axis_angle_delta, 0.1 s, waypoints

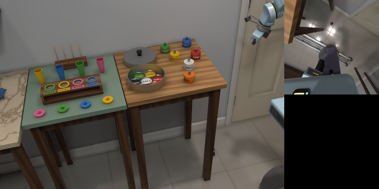R 492 150 985, 23 20 -95, 66 -75 0, 0. Base. Camera -742 950 1798, 77 -11 -63, -21 -97 -8

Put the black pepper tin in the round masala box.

position: 0.0 0.0 -2.6; rotation: 0.08 -0.03 -1.00 0.9
base: 0.0 0.0 0.0
